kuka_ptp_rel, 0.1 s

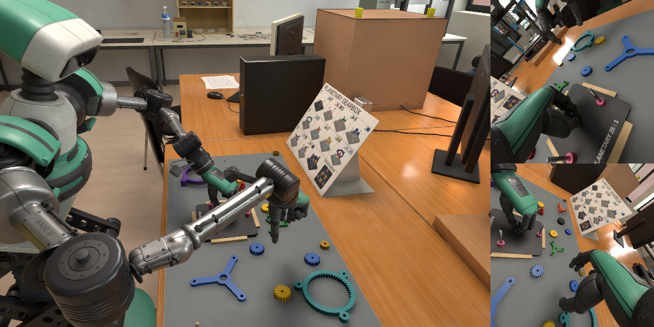R joints 90 55 -72 90 97 -62 -25, 598 -189 863, 0 0 -100, 55 83 0, 63, tips 14 7 124, 24 86 126, 6 86 125, -10 40 66, -21 39 59. L joints 80 40 -84 119 38 -65 55, 486 1 774, 4 -3 -100, -87 49 -5, 0, tips 15 -40 123, 23 -52 123, 5 -49 122, -11 -43 56, -22 -42 51. Torso joints 156. Base. Camera 401 -784 1377, 16 86 -49, 98 -17 2

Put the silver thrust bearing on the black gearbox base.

R: GRIP(63.6)
L: PTP_REL {A1 -0.10, A2 -0.12, A3 -0.06, A4 -0.16, A5 -0.15, A6 0.08, A7 0.02}
L: SET_thumb({thumb_x 0.8, thumb_y -3.2, thumb_z -1.1})
